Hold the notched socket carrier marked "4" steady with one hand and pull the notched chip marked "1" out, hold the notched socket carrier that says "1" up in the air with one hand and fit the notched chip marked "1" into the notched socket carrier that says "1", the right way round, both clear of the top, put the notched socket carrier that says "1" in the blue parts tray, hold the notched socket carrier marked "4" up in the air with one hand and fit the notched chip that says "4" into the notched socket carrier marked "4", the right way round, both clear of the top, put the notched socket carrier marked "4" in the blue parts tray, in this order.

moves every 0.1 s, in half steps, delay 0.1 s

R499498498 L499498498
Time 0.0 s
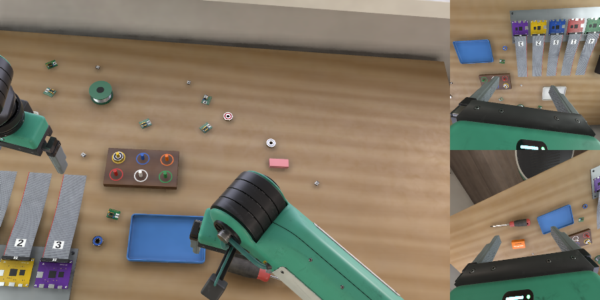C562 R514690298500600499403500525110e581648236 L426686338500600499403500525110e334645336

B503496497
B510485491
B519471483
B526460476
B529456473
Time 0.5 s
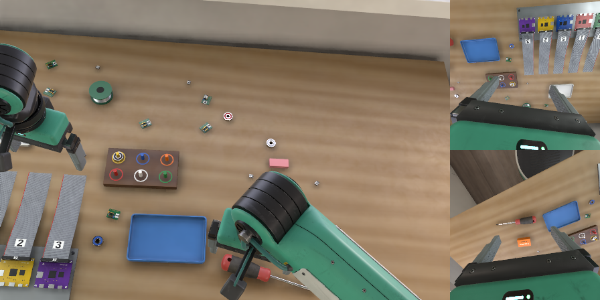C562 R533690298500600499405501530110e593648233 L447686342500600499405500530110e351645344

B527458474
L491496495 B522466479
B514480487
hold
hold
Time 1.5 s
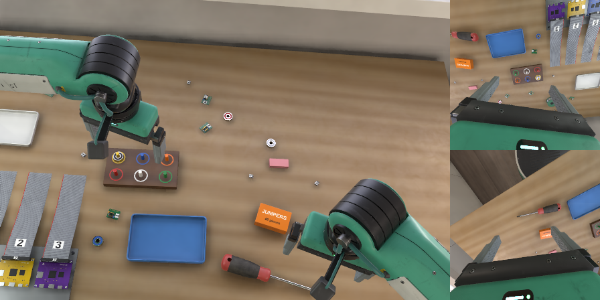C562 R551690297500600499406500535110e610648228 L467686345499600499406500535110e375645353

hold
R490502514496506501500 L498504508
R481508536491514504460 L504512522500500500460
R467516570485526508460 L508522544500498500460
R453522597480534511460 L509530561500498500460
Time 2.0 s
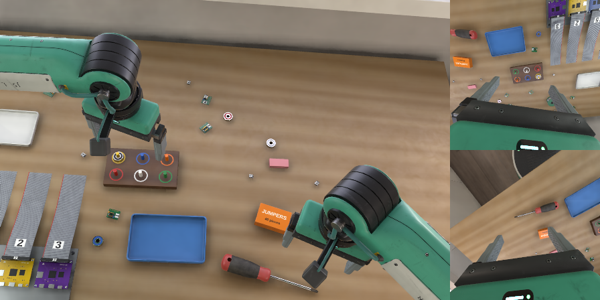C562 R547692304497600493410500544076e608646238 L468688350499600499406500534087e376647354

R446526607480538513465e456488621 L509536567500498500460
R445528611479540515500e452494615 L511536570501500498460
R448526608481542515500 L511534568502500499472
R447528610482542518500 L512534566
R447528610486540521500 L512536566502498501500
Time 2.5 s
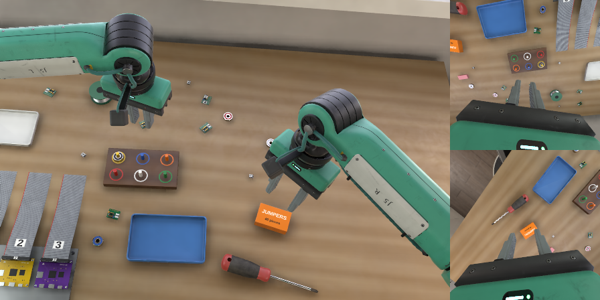C562 R533700336476595478434501575041e596646267 L471699370500600499406500534020e380654356

R447530610486540521500 L514536567
R448530608487540521500e447536580 L514536567e529514507
R448532608489540522500e445540575 L514536565502498499500e531516507
R448532606491540524500e444546569 L515534563e535518508
R448534606493540525500 L516538565
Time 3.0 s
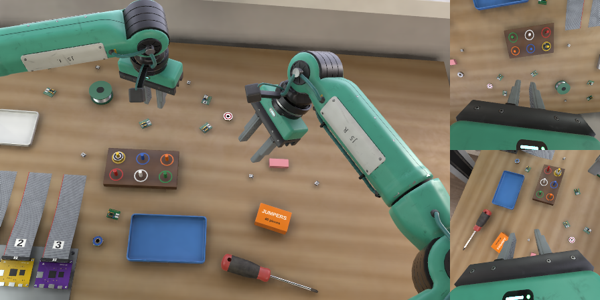C562 R521708362453586479461501592041e582656287 L475708386500600499405500532020e386658358

R450534606495540526500 L516538565502498501500
R450536608497540526500 L519538564
R450538608498540527500 L519538562
R450542606498542527500 L519540562502498499500
R453544603500542527500 L520542560
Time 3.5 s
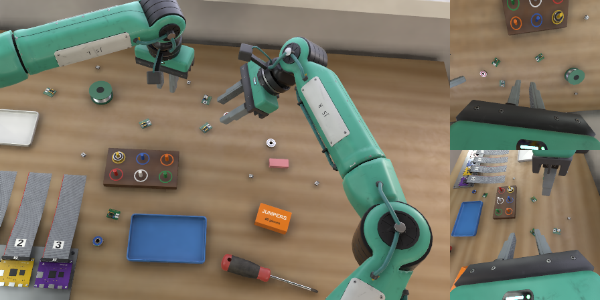C562 R507720393429570499499501600041e567672301 L481720405500600500405500531020e398664360

R454548599503540526500 L523542557
R463550585505538524500 L524538547
R471550564506536521500 L523534534502498501500
R485538537506528516500 L520524516
R493524517505518510500 L513514504
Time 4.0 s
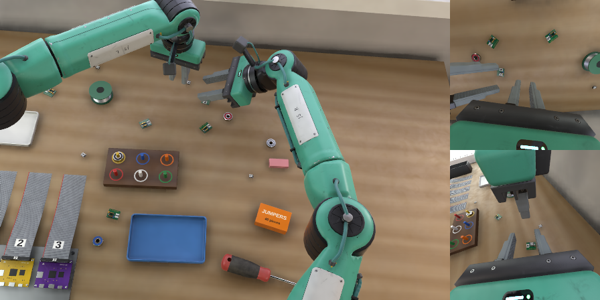C562 R499732410420557521526501597041e556687307 L486729415500600500405500530020e411670359

R499510504503508505500 L506504500
hold
R501498498
L499498496
hold
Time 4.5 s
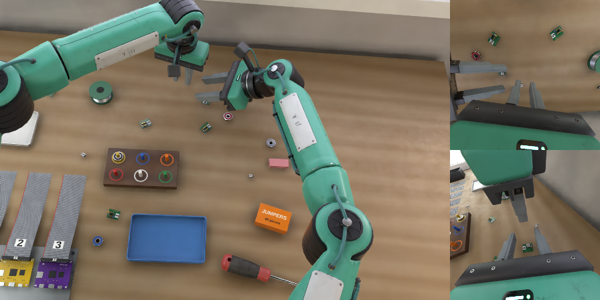C562 R499734411420555525530500596041e556689306 L487730415500600500405500530020e412671359

hold
hold
R500496494
R500494494 L499496496
hold
hold
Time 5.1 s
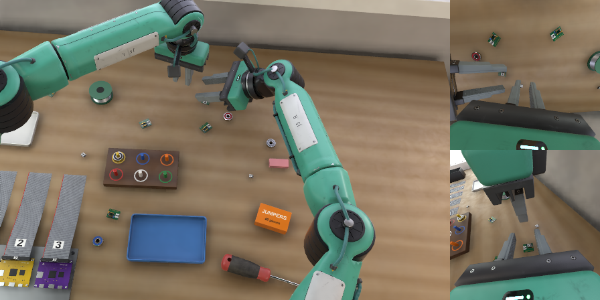C562 R499733411420555525529500596041e557689306 L487729414500600500405500530020e412671359

hold
R501500496
R502504494
R502506492
R504508495
R504510495
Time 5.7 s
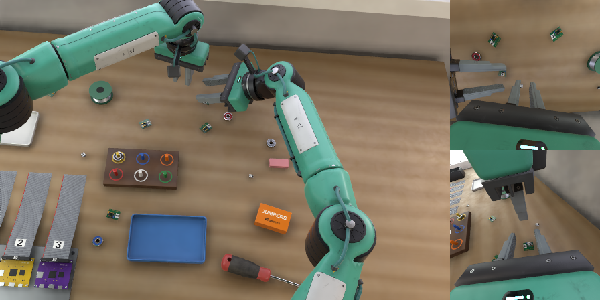C562 R500735410420555525530500596041e558689305 L487729414500600500405500530020e412671359

R502510494
R502508494500502500500
R502508494
R501510496
R499510496
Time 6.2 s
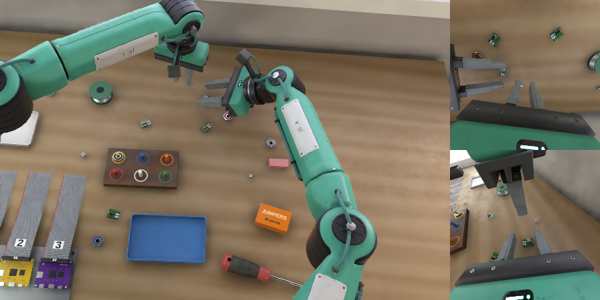C562 R500738410420555525530500595041e558691305 L487729414500600500405500530020e412671359

R497508497
R499504498
R499502498
R501502496
R501504496
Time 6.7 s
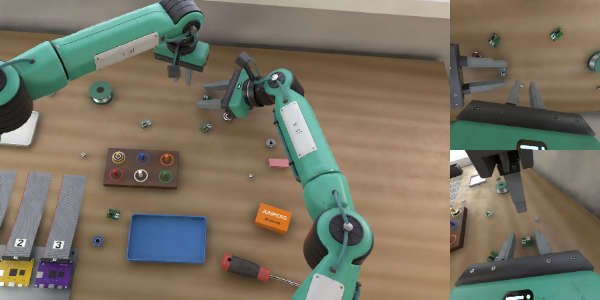C562 R500740410420555525530500595041e558692305 L487729414500600500405500530020e412671359

hold
R499502498
R499502498
R499504496e488500505
R499502496
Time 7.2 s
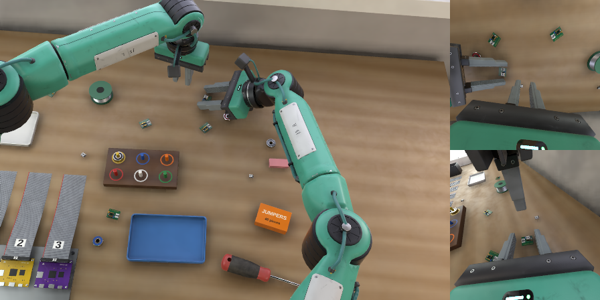C562 R500742410420555525530500595041e557693305 L487729414500600500405500530020e412671359

R501502496
R499502498
R499502498
R499498496
hold
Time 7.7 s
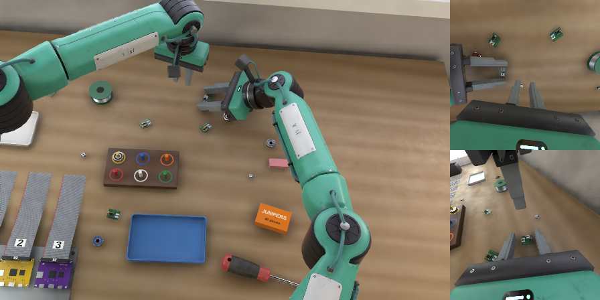C562 R500742410420555525530500595040e557692305 L487729414500600500405500530020e412671359

hold
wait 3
R500498500 L503506497
R500498500502500501500 L508516494
R500498500 L513530491
R501498498502500501460 L515534490
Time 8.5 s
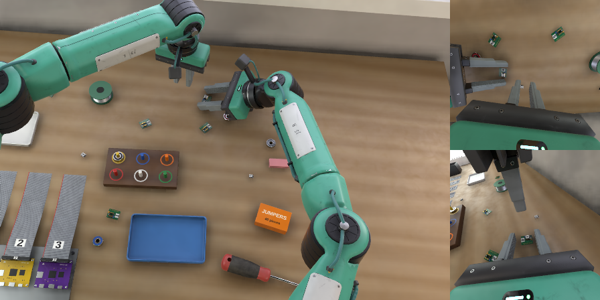C562 R500742410420554525530500595041e557693305 L488732414500600500405500530020e413672359

L513528491
R499498498501500498500 L507516496
R499498498 L503506497
L499500496500502500500
hold
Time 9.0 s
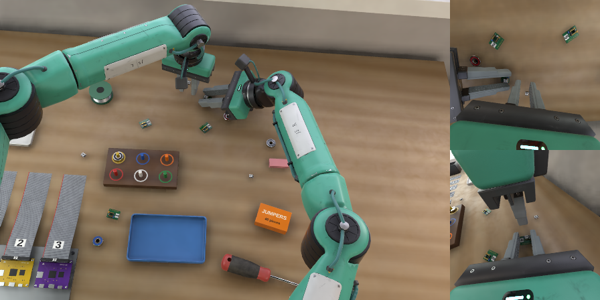C562 R500742410420555525530499595024e556692305 L491737413500600500405500530020e415675358

L499498498
hold
hold
hold
hold
hold
R499498498
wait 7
L499498498
hold
hold
L505500497500498500495
L512502495
L521502494
